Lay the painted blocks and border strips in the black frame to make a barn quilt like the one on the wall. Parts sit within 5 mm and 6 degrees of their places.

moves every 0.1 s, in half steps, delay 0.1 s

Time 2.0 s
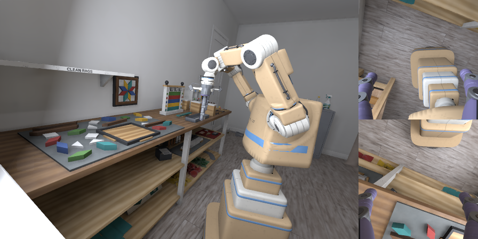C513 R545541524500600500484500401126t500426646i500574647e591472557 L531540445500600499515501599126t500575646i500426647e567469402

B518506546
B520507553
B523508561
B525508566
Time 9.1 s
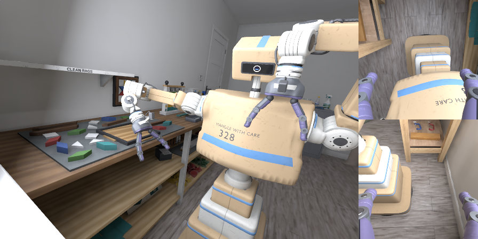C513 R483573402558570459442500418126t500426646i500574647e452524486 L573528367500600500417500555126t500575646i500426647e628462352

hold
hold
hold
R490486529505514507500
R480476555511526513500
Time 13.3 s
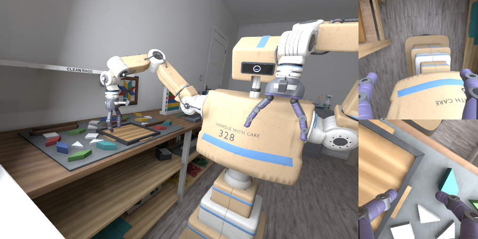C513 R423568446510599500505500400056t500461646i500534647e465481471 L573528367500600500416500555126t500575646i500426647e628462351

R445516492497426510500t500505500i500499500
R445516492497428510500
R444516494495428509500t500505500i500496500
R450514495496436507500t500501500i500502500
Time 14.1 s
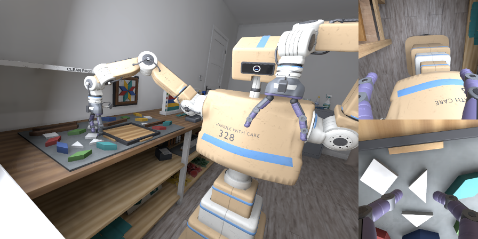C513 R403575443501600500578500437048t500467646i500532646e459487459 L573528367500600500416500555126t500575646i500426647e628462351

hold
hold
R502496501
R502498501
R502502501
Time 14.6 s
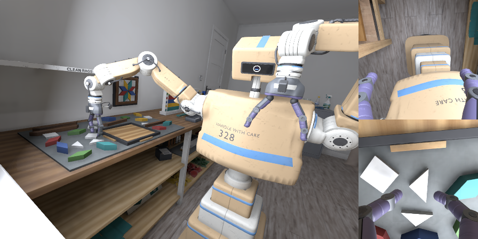C513 R403575443500600500578500438048t500467646i500532646e459487460 L573528367500600500416500555126t500575646i500426647e628462351

R500510500
R500528500
R502542501500500500500
R504538500
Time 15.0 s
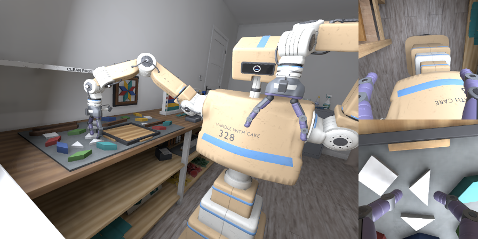C513 R402581443500600500578500438048t500467646i500532646e457490460 L573528367500600500416500555126t500575646i500426647e628462351

R503526502
hold
R504500500
hold
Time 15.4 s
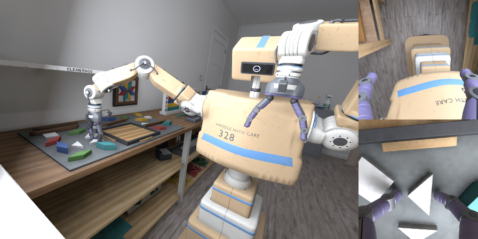C513 R402585443500600500578500438048t500467646i500532646e456491460 L573528367500600500416500555126t500575646i500426647e628462351

hold
R502496501
hold
hold
R503496499500498500500
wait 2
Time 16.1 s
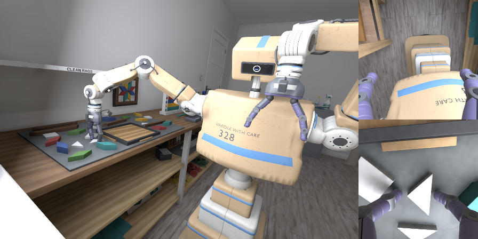C513 R402585443500600500579500438048t500467646i500532646e456492460 L573528367500600500416500555126t500575646i500426647e628462351

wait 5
Rt500504500i500496500
hold
Rt500504500i500495500
Rt500504500i500496500
Rt500504500i500496500
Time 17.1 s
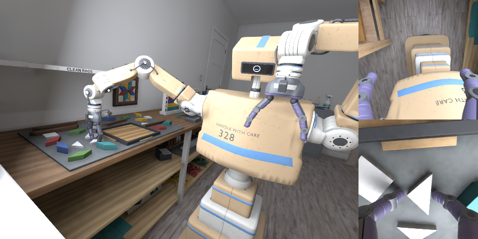C513 R402585443500600500579500438040t500471646i500528646e456492460 L573528367500600500416500555126t500575646i500426647e628462351

Rt500504500i500496500
Rt500504500i500496500
Rt500501500i500498500
Rt500503499i500494498
hold
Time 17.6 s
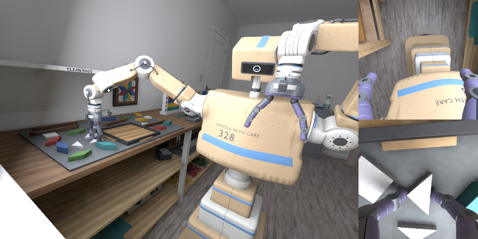C513 R402585443500600500579500438035t500474646i500526647e456492460 L573528367500600500416500555126t500575646i500426647e628462351

R504492500t500505499i500493498
R504480500i500494499
R503466502
R506450506
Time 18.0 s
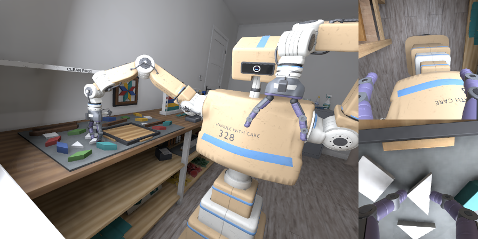C513 R403582443500600500579500438033t500475646i500525646e457490460 L573528367500600500416500555126t500575646i500426647e628462351

R516446512
R538462526500498500500
R561480543500496500500e535462547
R582490562500494500500e545464576
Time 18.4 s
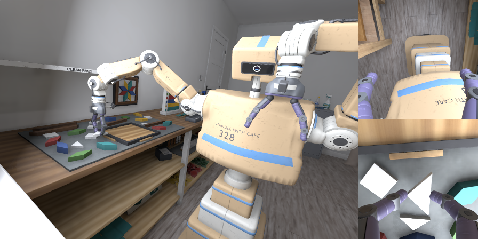C513 R409574448500600500579500439033t500475646i500525646e463483467 L573528367500600500417500555126t500575646i500426647e628462351

R597492576501494498500e551474597
R606494581501492498500e556490612
R606498581501492498500e562502611
R607506579501494498500e565514608
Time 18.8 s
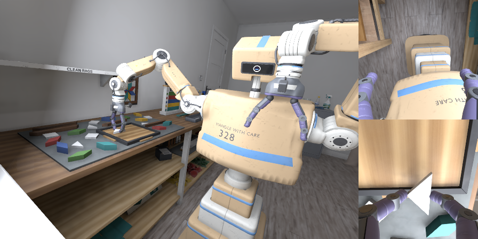C513 R430574464500600499583500444033t500475646i500525646e476479490 L573528367501600500417500555126t500575646i500426647e628462351

R600512575503494499500e562530602
R585516564503494499500e552536582
R563516547e539530554
R535510527502498497500e519518527
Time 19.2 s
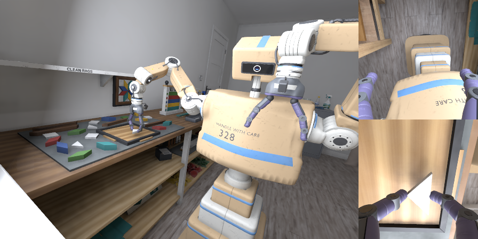C513 R448578477499600499585500447033t500475646i500525646e488485508 L573528367500600500416500555126t500575646i500426647e628462351

R513502510
hold
R502496501
hold
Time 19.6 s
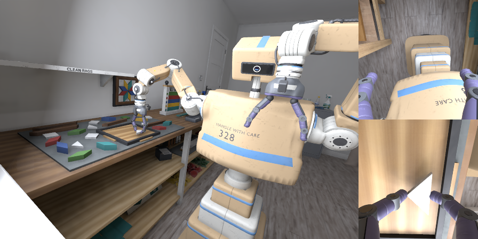C513 R448578478501600500585499447033t500475646i500525646e489486509 L573528367500600500416500555126t500575646i500426647e628462352

hold
R502500501
R502504501
R502510501501500503500
R502514501
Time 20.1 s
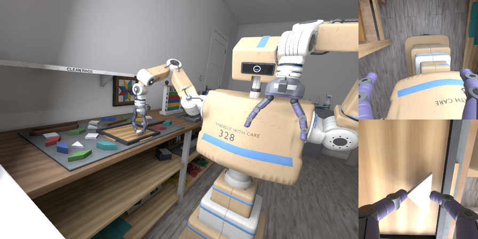C513 R448579478501600500585500447033t500475646i500525646e488487509 L573528367500600500417500555126t500575646i500426647e628462352

R502514501
R502510501
hold
hold
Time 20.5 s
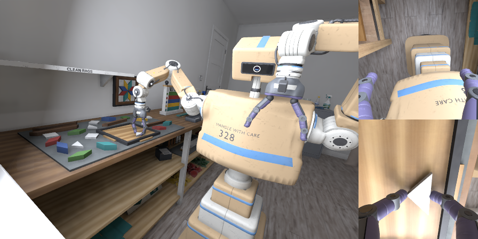C513 R448582478500600500585500447033t500475646i500525646e487488509 L573528367500600500416500555126t500575646i500426647e628462352

hold
Rt500502499i500497499
Rt500499500i500501500
R502494501t500497500i500503500
R502490501t500496500i500504500
R503482499t500493500i500506500
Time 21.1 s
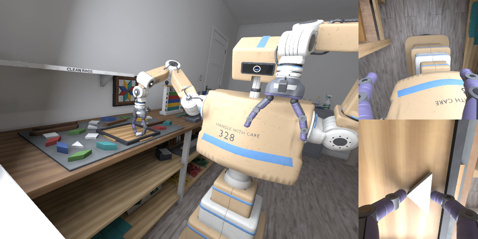C513 R448582478500600500585500447039t500472646i500528646e487488509 L573528367500600500416500555126t500575646i500426647e628462352

R503474499t500495500
R499470502500496500500i500503500
R489468503501492498500
R469478506506480497500
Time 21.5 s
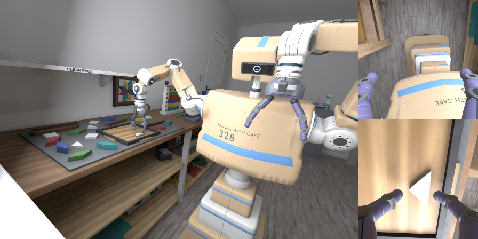C513 R447576479500600501586500449048t500467646i500532646e489485508 L573528367500600500416500555126t500575646i500426647e628462352

R449488508510466494500
R424494512515452494500
R408494517516440495500
R403496517520436497500
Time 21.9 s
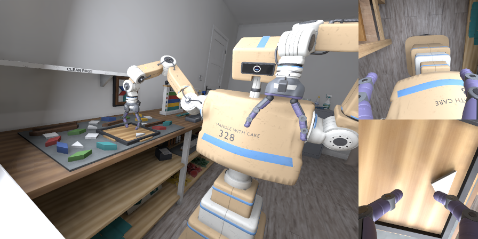C513 R432575481503599510598499479048t500467646i500532646e477484496 L572528367500600500417500555126t500575646i500426647e628462352

R401496517521434500500
R401496517520434505500
R401496517519434506500
R401496517520434509500
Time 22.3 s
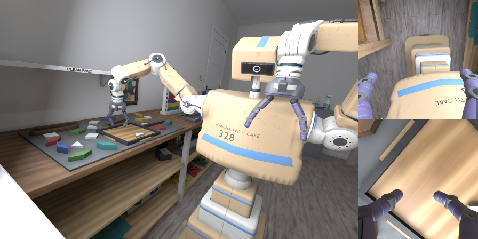C513 R411575485495597524597499525048t500467646i500532646e465485481 L573528367500600500416500555126t500575646i500426647e628462351

R402496518519434511500
R402498518518434513500
R404500519515434513500
R400504522513432517500
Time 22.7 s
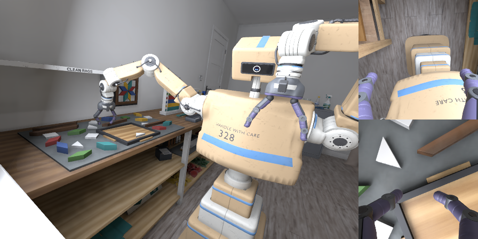C513 R390575489476593529575499566048t500467646i500532646e460489474 L573528367500600500416500555126t500575646i500426647e628462351

R405506522513434519500
R423508519509446517500
R441506515506458515500
R467500509503476511500
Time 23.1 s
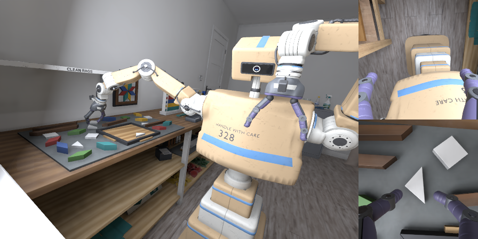C513 R373578492458588522545499589048t500467646i500532646e457495476 L573528367500600500416500555126t500575646i500426647e629462351

R489496503
R501496498
hold
hold
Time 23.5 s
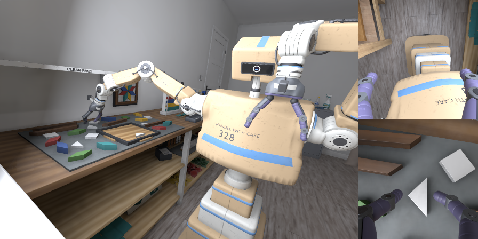C513 R371578493455587521541500591048t500467646i500532646e457496477 L573528367500600500416500555126t500575646i500426647e629462351

hold
R503500499
R503508499
R503520499
R503530499
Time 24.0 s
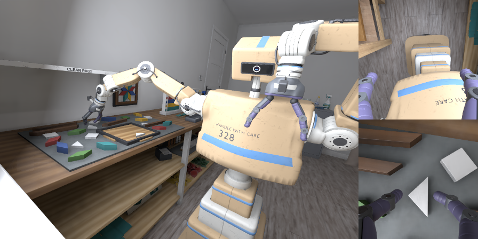C513 R371580492455587521542500591048t500467646i500532646e456497477 L573528367500600500416500555126t500575646i500426647e628462351

R503528499
R503518502
R503506502
hold
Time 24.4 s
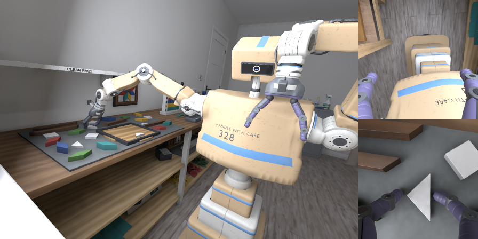C513 R371585492455587521542500591048t500467646i500532646e455499477 L573528367500600500417500555126t500575646i500426647e628462351

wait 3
R504496500
hold
hold
R503496499
hold
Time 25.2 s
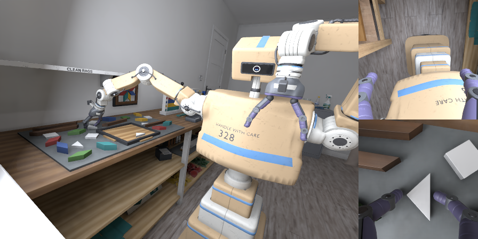C513 R371585492455587521542500591048t500467646i500532646e455499477 L573528367500600500417500555126t500575646i500426647e628462351

Ri500501500
Rt500502500i500498500
Rt500505500i500495500
hold
Rt500505500i500495500
Rt500505500i500495500
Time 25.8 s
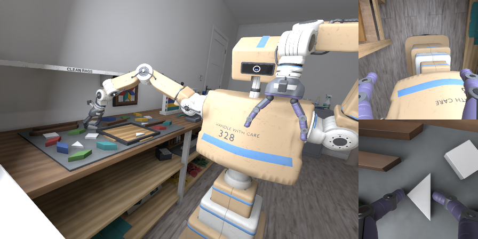C513 R371585492455587521542500591040t500471646i500529646e455499477 L573528367500600500416500555126t500575646i500426647e628462351

Rt500505500i500495500
Rt500505500i500495500
Rt500502499i500497499
Rt500504498i500493498
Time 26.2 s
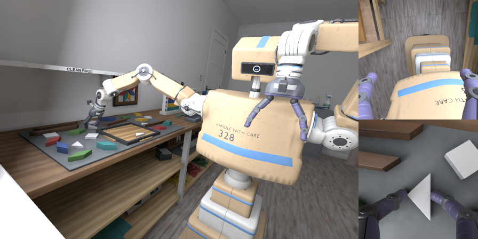C513 R371585492455587521542500591034t500475646i500526647e455499477 L573528367500600500416500555126t500575646i500426647e628462351

R503488502
R504474500t500505499i500492498
R506456501500496500500t500503500i500495499
R511446501500492500500
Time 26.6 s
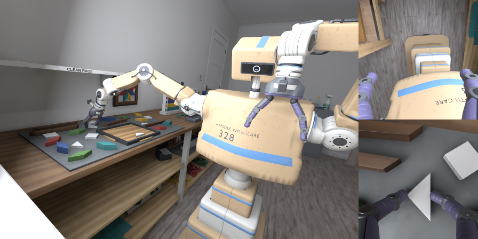C513 R371582492454587521541500591033t500475646i500526646e456497478 L573528367500600500417501555126t500575646i500426647e628462351

R525456505500482500500
R542474507500466500500t500504499
R560488511500448500500
R577494514500434500500
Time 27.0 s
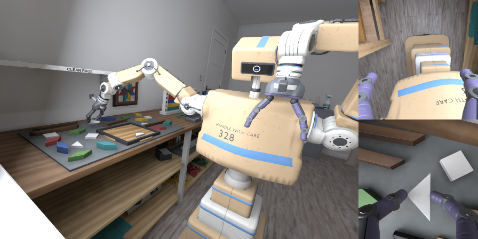C513 R377575493452587512524500597034t500475646i500526646e465488486 L573528367500600500417500555126t500575646i500426647e628462351

R585494516500426500500
R588494515498424499500
R585496516499424497500i500494499
R585500516501424498500t500505499i500493499
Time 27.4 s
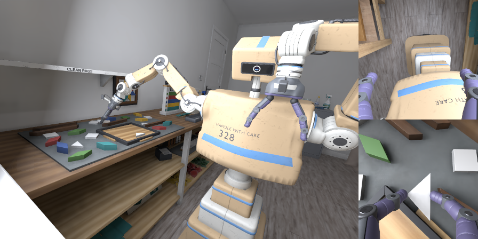C513 R394574495452586486473500596034t500475646i500526646e479483498 L573528367500600500416500555126t500575646i500426647e628462351

R583506515500424500500
R580512513498424499500e507514520
R569514512499432497500i500493498e487516507
R556514511501446498500e477514496
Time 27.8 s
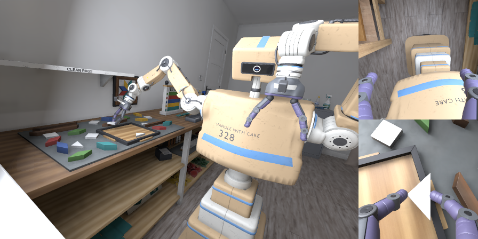C513 R411577497465586464428500569033t500475646i500526647e482485502 L573528367500600500416500555126t500575646i500426647e628462351

R537508507501466498500e480512495
Rt500504499i500494499e488508498
Ri500495499
R502496501500500500500
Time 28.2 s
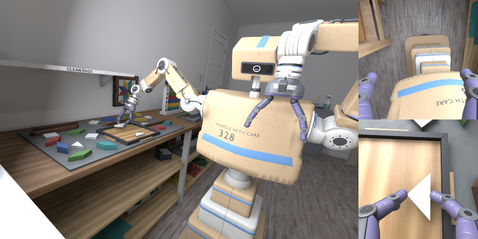C513 R417579498474587458415500553033t500475646i500526647e480486502 L573528367500600500416500555126t500575646i500426647e628462351

Rt500503499
R502500501
R503506502497500501500
R503512502e488512500
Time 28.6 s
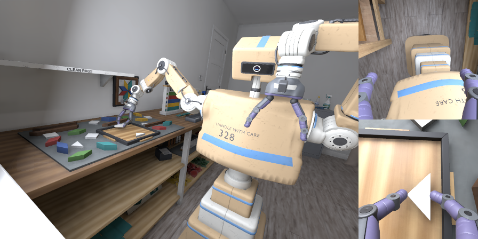C513 R417579498474587457415500553034t500475646i500526647e479486502 L573528367500600500417500555126t500575646i500426647e628462351

R502514501e482512495
R503512499e483510493
R503508499e489508496
Re493506496
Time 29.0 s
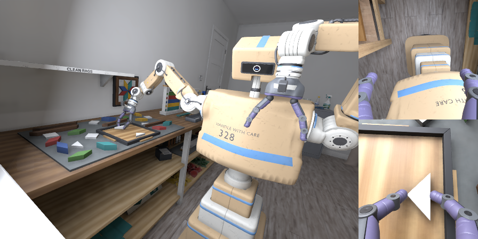C513 R417582498474586457415501553034t500475646i500526647e476488501 L573528367500600500417500555126t500575646i500426647e628462351

R502498501
hold
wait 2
R502494501t500501500i500498500
Rt500499500i500501500e492500493
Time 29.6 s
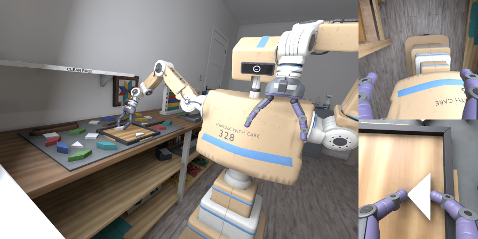C513 R417583498474586457415500553034t500475646i500526647e476489501 L573528367500600500416500555126t500575646i500426647e628462351

R503490499t500497500i500503500
R504484500t500495500i500505500e494496490
R502474501t500487500i500512500e499494490
R498468503500502500500t500487500i500512500e499494490
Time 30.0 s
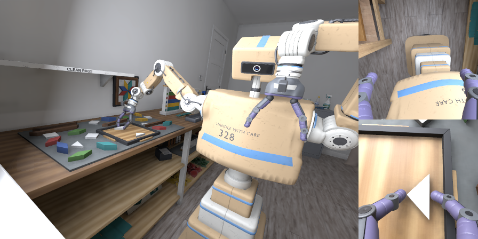C513 R417581499474586457415500553041t500471646i500529647e475487499 L573528367500600500417500555126t500575646i500426647e628462351

R488468505497508501500e501496498
R467478514495518504500
R442486525493528508500
R417494533491542508500
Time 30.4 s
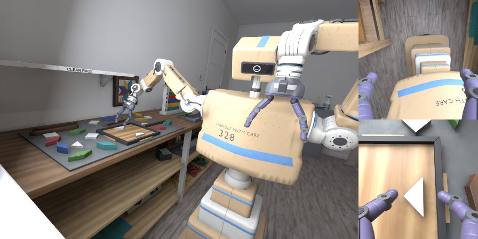C513 R412576500469585458420500560063t500459646i500540647e475488500 L573528367500600500416500555126t500575646i500426647e628462351

R399494542489552512500
R389496543489556515500
R386498544491556516500
R386500544493558517500
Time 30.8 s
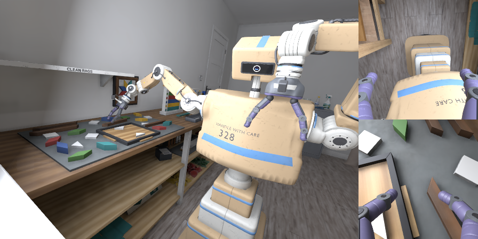C513 R390575509449579466445501583064t500459646i500540647e472498504 L573528367500600500416500555126t500575646i500426647e628462351

R389502543495558518500
R409502536498548515500
R429502529499538513500
R462500518500522509500
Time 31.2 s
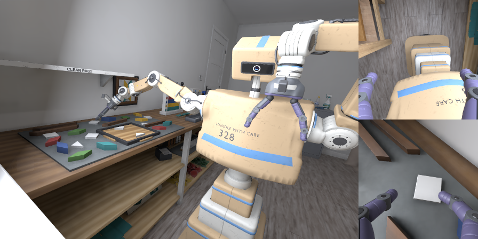C513 R368576517433572484478501597064t500459646i500540647e465508502 L573528367500600500416500555126t500575646i500426647e628462351

hold
R502496501502502501500
hold
hold
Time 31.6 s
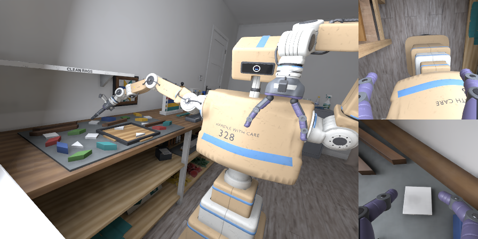C513 R365576518430571489484500599064t500459646i500540647e464509501 L573528367500600500416500555126t500575646i500426647e628462351

hold
hold
R502508501
R502520501
R502532501
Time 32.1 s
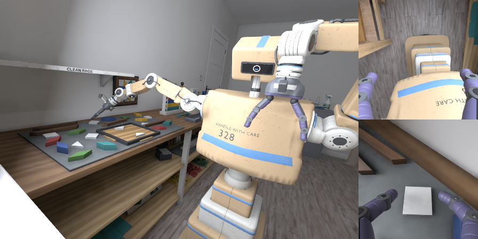C513 R365578518430571489484500599064t500459646i500540647e463511501 L573528367500600500416500555126t500575646i500426647e628462351

R502532501
R504526500
R503514499
R503504499
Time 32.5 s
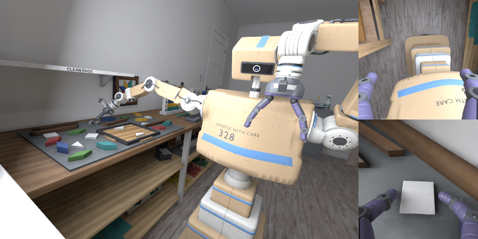C513 R365585519430571489484500599064t500459646i500540647e462515502 L573528367500600500417500555126t500575646i500426647e628462351

R503500499
hold
hold
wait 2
Rt500505500i500495500
